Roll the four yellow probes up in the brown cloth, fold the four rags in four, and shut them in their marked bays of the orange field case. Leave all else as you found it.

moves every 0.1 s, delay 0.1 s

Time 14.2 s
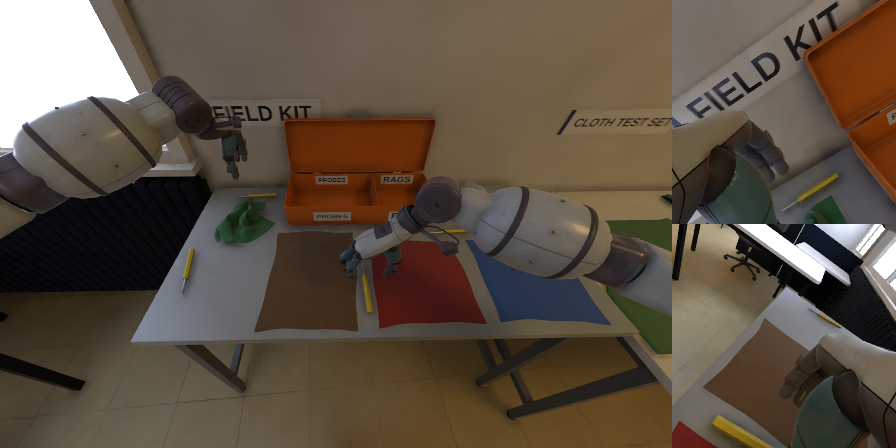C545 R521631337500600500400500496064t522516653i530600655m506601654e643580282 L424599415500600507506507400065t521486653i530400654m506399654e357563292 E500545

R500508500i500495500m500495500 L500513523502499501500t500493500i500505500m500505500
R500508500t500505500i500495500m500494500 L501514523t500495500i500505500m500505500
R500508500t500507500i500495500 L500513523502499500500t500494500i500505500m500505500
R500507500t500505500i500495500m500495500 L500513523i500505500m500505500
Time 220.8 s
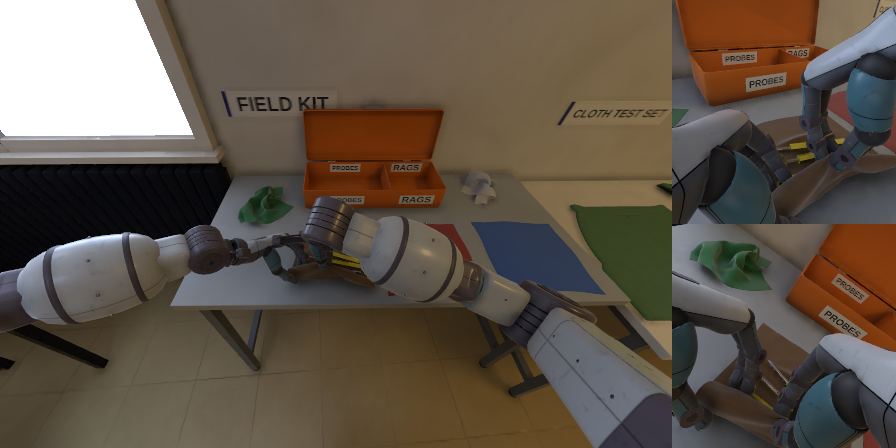C545 R490637349500599486500514599000t522551651i529569653m506571652e597613298 L471645350555582482469500405039t521471654i530412655m506411654e344575267 E500545

Lt500499500m500501500
Lt500494499i500504499m500502499
Lt501488497i500508498m500504499
Lt501488497i500508498
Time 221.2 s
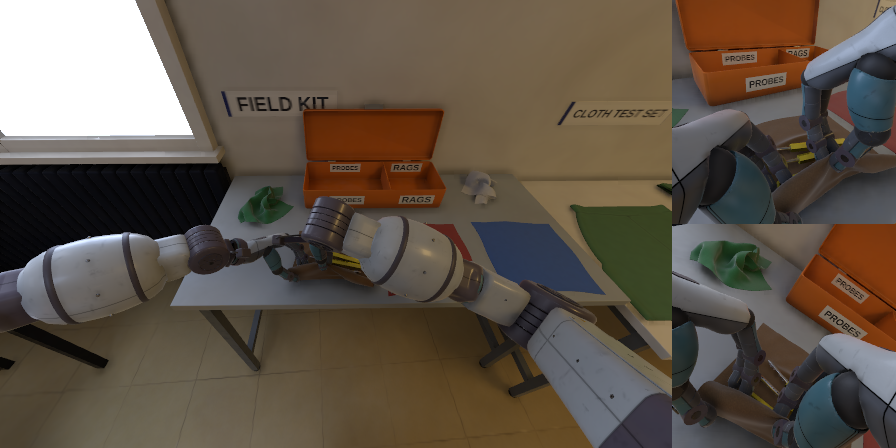C545 R490637349501599486500514599000t522551651i529569653m506571652e597613298 L471645350555582482469500405030t522465653i530416654m506414654e344575267 E500545

Lt500492498i500506499m500504499
Lt500495499
Lt500496500i500503500m500503500
Li500503500
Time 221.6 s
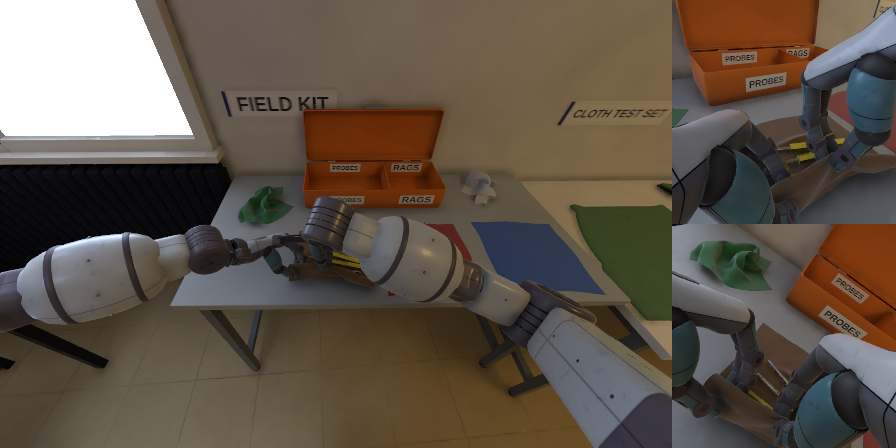C545 R490637349501599486500514599000t522551651i529569653m506571652e597613298 L471645350555582482469500405013t523454650i530423653m506418653e344575267 E500545

L500501500t500497500i500503500m500503500
Lt500496499i500503499m500504499
Li500503500
Lt500497499i500503500m500503500
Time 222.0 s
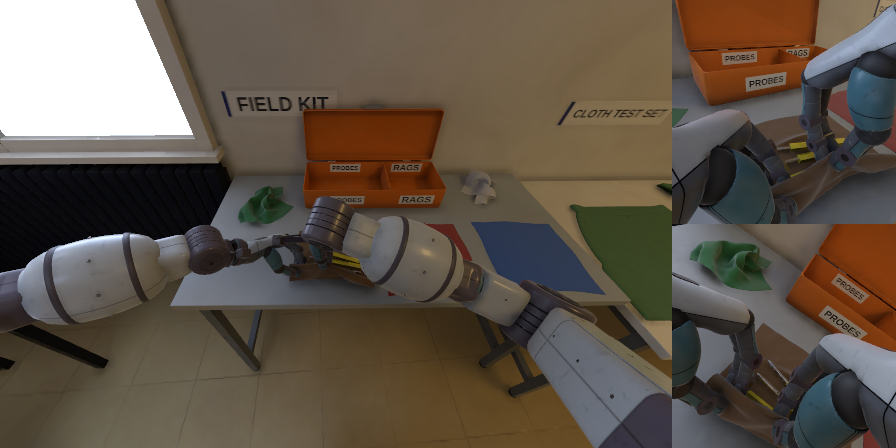C545 R490637349501599486500514599000t522551651i529569653m506571652e597613298 L471646350555582482469500405004t523450650i530427652m506423652e344575267 E500545

hold
Lt500498500i500502500
Lt500498500i500502500m500502500
Lt500497500
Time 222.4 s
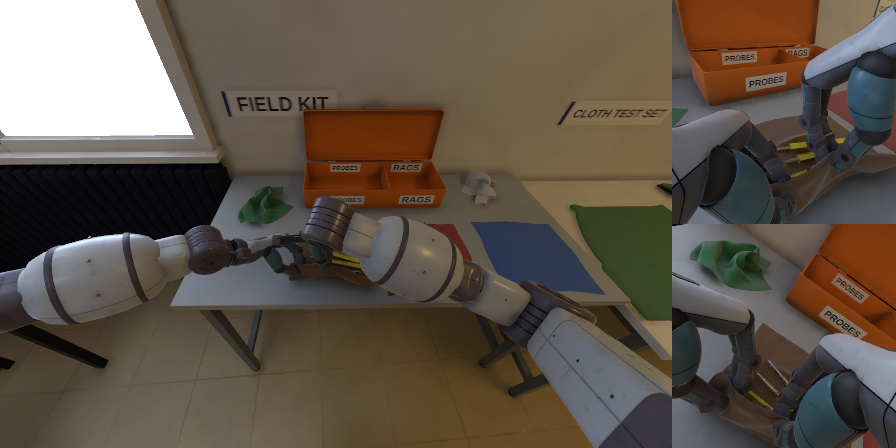C545 R490637349501599486500514599000t522551651i529569653m506571652e597613298 L471646350555582482469500405001t523448650i530429653m506425653e344575267 E500545

Li500503499m500502500
Lt500496499i500504499m500502500
Lm500502500
Lt500496499i500505499
Lt500495499m500501500
Lm500501500
Lt500494498i499506498m500502500
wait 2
L499497500500500502500i500507498
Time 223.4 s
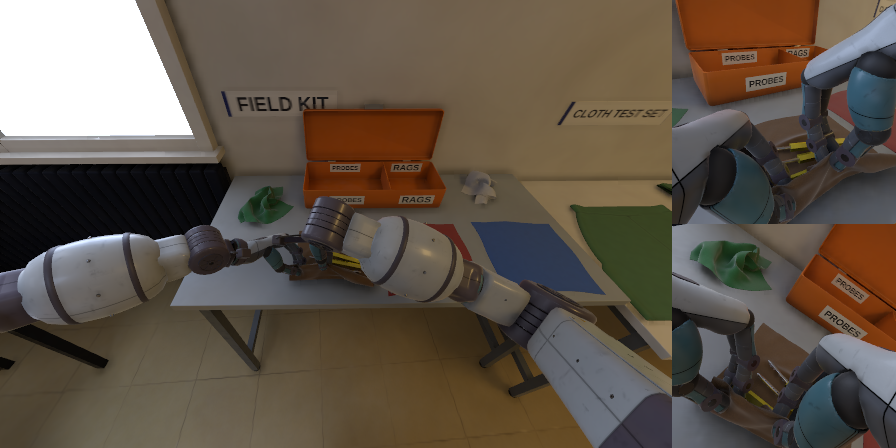C545 R490637349501599486500514599000t522551651i529569653m506571652e597613298 L471646350555582482469500405000t522447651i529429654m506430653e344575267 E500545

L499494500501500503500m500501500
L499491500501500503500
L499492499501500503500t500493498
L499492499501500503500
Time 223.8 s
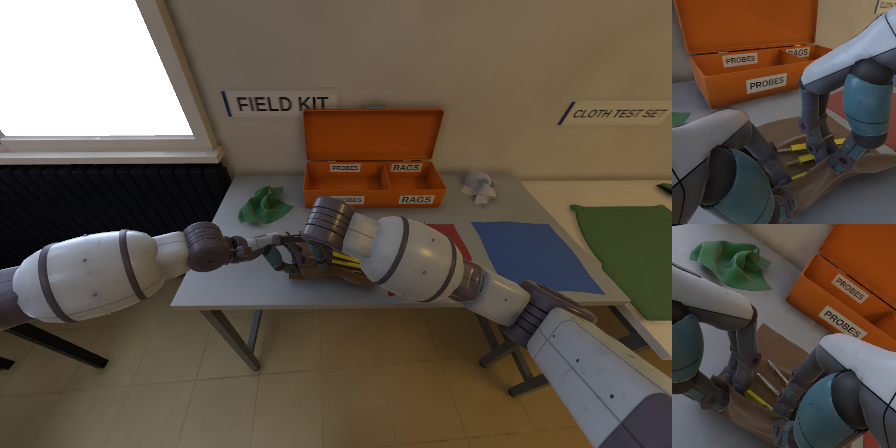C545 R490637349500599486500514599000t522551651i529569653m506571652e597613298 L471643350552584483469500405000t522448651i530429654m506431653e343574267 E500545

L499492499501500503500
L499491500501500503500i500508498m500501500
L499492500500500503500
L499495499500500502500t501493498
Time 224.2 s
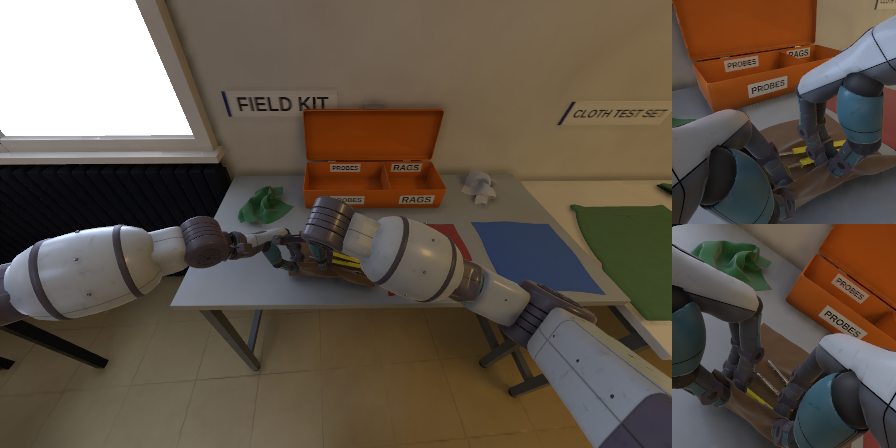C545 R490637349500599486500514599000t522551651i529569653m506571652e597613298 L470640350548586484469500405000t522448651i530429654m506431653e343573267 E500545

Lt501492498i499508497m500501500
hold
Li499509497m500502499
Lt501492497
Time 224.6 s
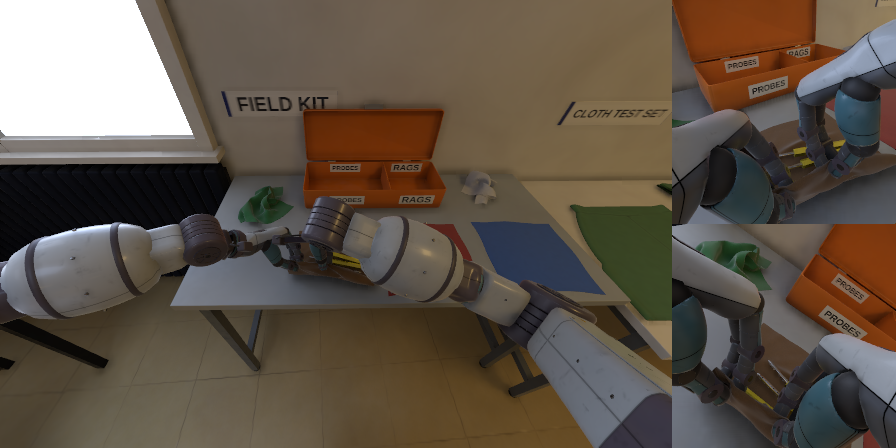C545 R490637349500599486500514599000t522551651i529569653m506571652e597613298 L470639349547587484469500405000t522447651i529429655m506432653e343573267 E500545

hold
Rt500500501i500499500m500502501 Lm500501500
Rt499493502i500505501m499504502 Lt501491497
Rt499490503i500507502m499505502
Rt500490502
Rt500495500
Rt500498500
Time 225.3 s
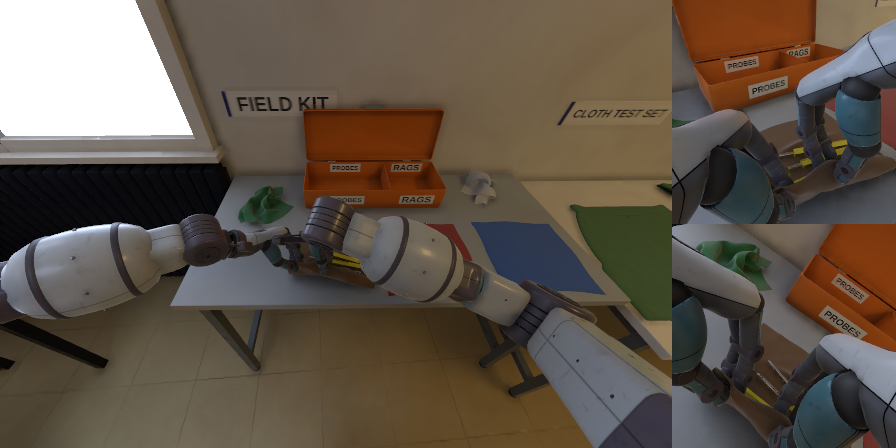C545 R490637349501599486500514599015t521540653i529576655m505576655e597613298 L470639349547587484469500405000t522447652i529429655m506432653e343573267 E500545

hold
Rt500498500i500502499m500502500
Rt500495500i500505500m500505500
Rt500492500i500508500m500508500
Rt500494500
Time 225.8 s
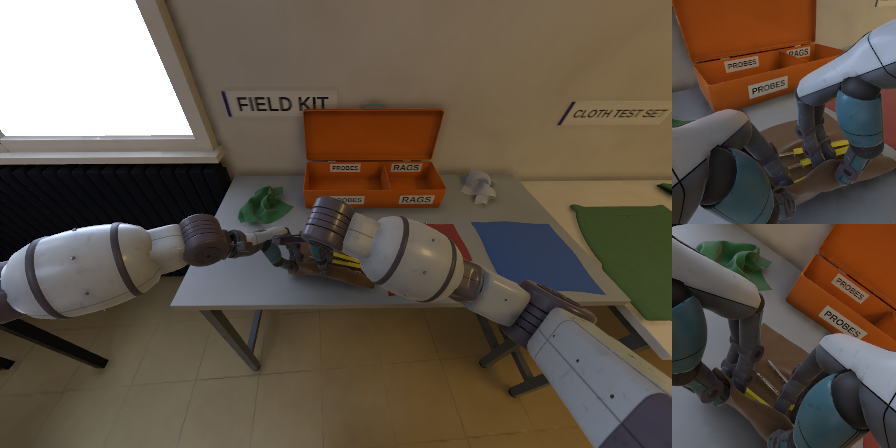C545 R490637349501599486500514599020t521538653i529578655m505578655e597613298 L470639349547587484469500405000t522447652i529429655m506432653e343573267 E500545

hold
hold
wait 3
R501497501500498500500t500499500i500501500
R503494501501496500500m500501500
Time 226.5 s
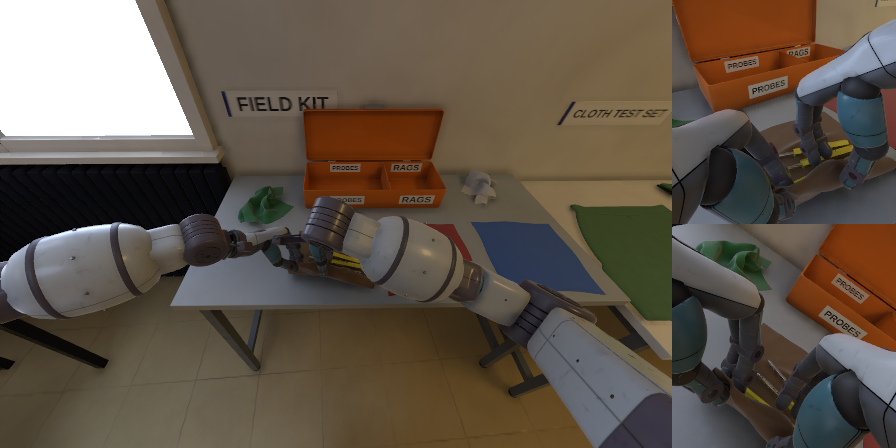C545 R490637349501599486500514599032t521532653i529584655m505585655e597613298 L470639349547587484469500405000t522447652i529429655m506432653e343573267 E500545

R506489502502493501500t500497500i500502500m500502500
R508486503502490501500t500498500i500501500m500501500
R508485506502487501500t500497500i500503500m500503500
R508488508502485501500
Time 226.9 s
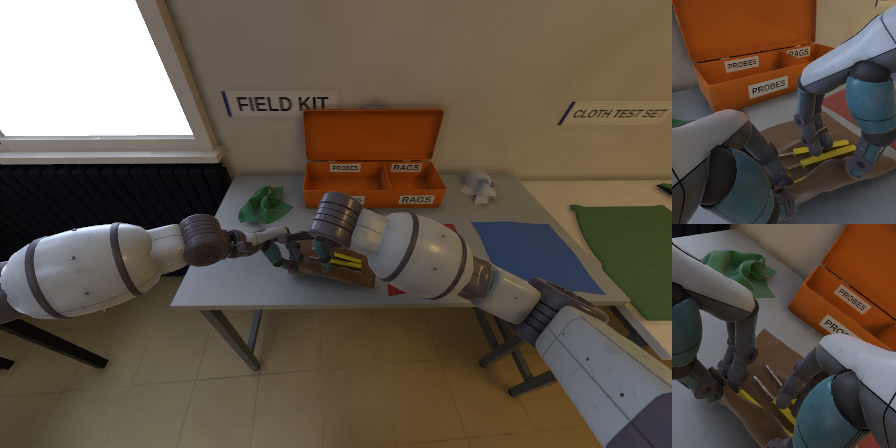C545 R492633349501599488491512599035t521530653i529586655m505586655e601611298 L470639349547587484469500405000t522447652i529429655m506432653e343573267 E500545

R507494510501484501500
R506499511501484501500
R504502512501484502500t500499500
R505503512501484502500
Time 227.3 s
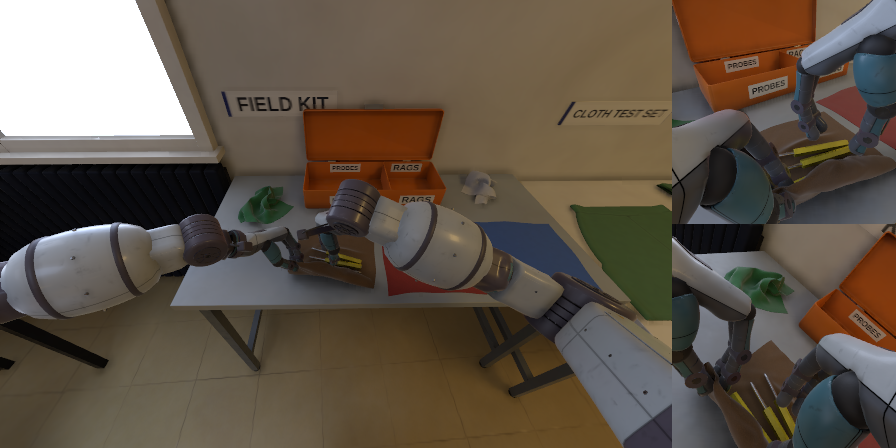C545 R495630353503600491469509595039t521528653i529588655m505588655e608606298 L470639349547587484469500405000t522447652i529429655m506432653e343573267 E500545

R505503512501484502500
R505503512501484502500t501499500i500501500m500501500e514490498
R505503513501484502500
R505503513501484502500
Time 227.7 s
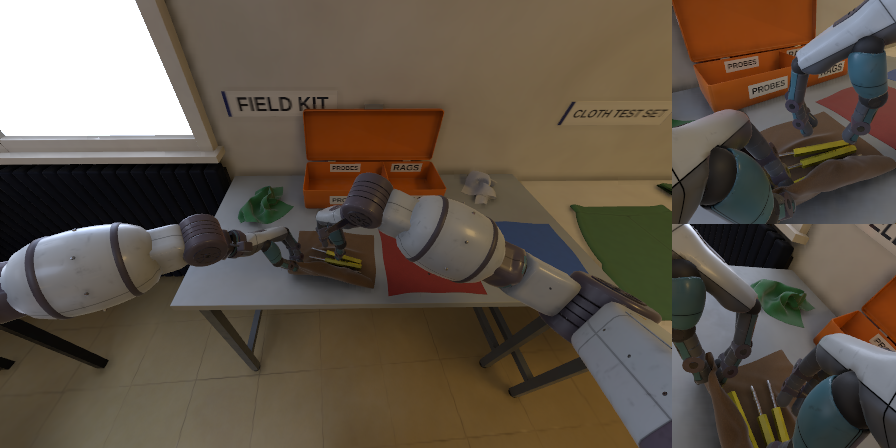C545 R497631358503600493448508585041t521528653i529589655m505589655e613603297 L470639349547587484469500405000t522447652i529429655m506432653e343573267 E500545

R505503512501484502500
R504503512501484501500t500499500
R504503512501484501500
R504503512501484502500
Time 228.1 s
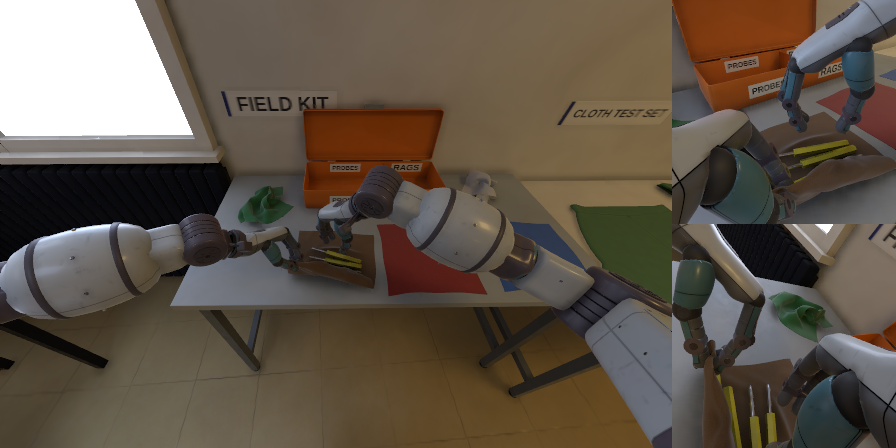C545 R499632363503600495430506571042t522527653i529589655m505589655e616599297 L470639349547587484469500405000t522447652i529429655m506432653e343573267 E500545

R505503512501484502500
R506503513501484501500i500501500m500501500
R505503513501484501500
R505503512501484501500
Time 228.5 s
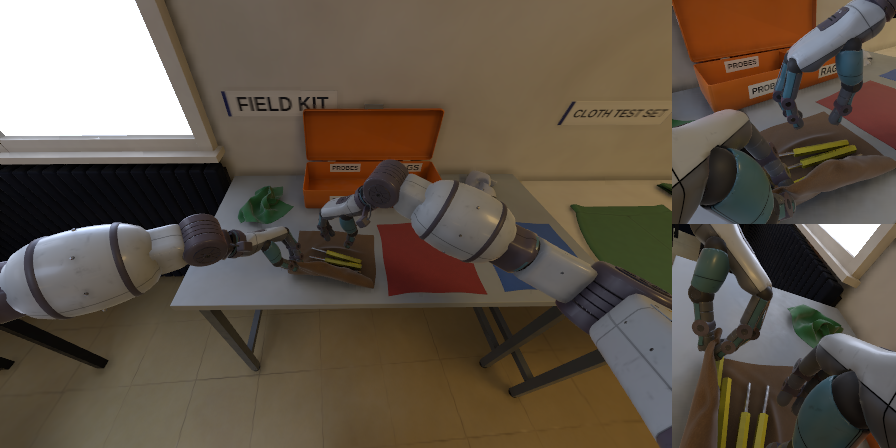C545 R501633369502600497414503550043t521526653i530590655m505590655e617596298 L470639349547587484469500405000t522447652i529429655m506432653e343573267 E500545

R505503512500484501500
R505502513500484501500t500499500
R504502513501484501500
R504504512501484501500
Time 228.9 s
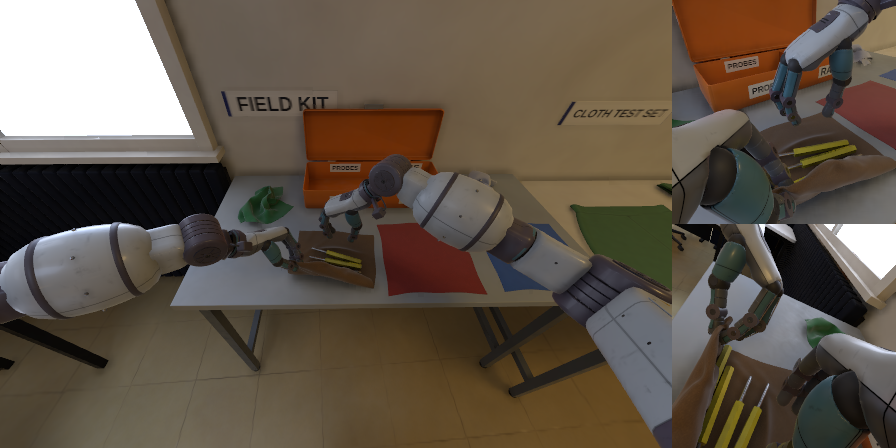C545 R502634373501600498405502531043t521526653i530590655m505590655e616595300 L470639349547587484469500405000t522447652i529429655m506432653e343573267 E500545

R504508510501484501500
R504513509501485501500
R502520506500487500500e490502505
R501526502500489500500
